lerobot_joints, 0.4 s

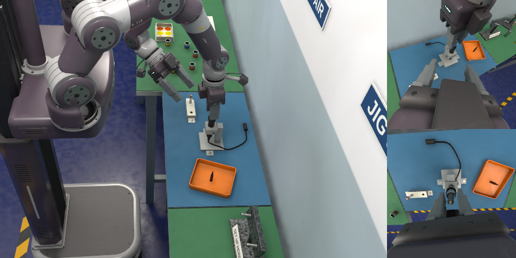R joints -20 28 32 89 -3 26 -164, 459 -52 151, 9 1 -100, 11 -99 0, 31. L joints -21 12 56 123 -13 -66 -3, 371 17 179, 66 -48 -57, -59 -81 0, 70. Torso joints 775. Base. Camera 216 -978 1077, 14 67 -73, 99 -11 9
{"right_j1.pos": -19.7, "right_j2.pos": 28.4, "right_j3.pos": 31.5, "right_j4.pos": 88.7, "right_j5.pos": -3.0, "right_j6.pos": 26.4, "right_j7.pos": -164.1, "right_grip.pos": 32, "left_j1.pos": -21.5, "left_j2.pos": 12.2, "left_j3.pos": 56.0, "left_j4.pos": 123.2, "left_j5.pos": -13.2, "left_j6.pos": -66.0, "left_j7.pos": -3.3, "left_grip.pos": 75, "t1.pos": 774.7, "forward.pos": 0.0, "left.pos": 0.0, "turn_left.pos": 0.0}

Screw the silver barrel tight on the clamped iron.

{"right_j1.pos": -19.3, "right_j2.pos": 32.2, "right_j3.pos": 29.2, "right_j4.pos": 84.9, "right_j5.pos": -1.2, "right_j6.pos": 33.2, "right_j7.pos": -166.1, "right_grip.pos": 29, "left_j1.pos": -21.5, "left_j2.pos": 12.1, "left_j3.pos": 56.0, "left_j4.pos": 123.3, "left_j5.pos": -13.2, "left_j6.pos": -66.0, "left_j7.pos": -3.3, "left_grip.pos": 75, "t1.pos": 774.7, "forward.pos": -0.1, "left.pos": 0.1, "turn_left.pos": 0.0}
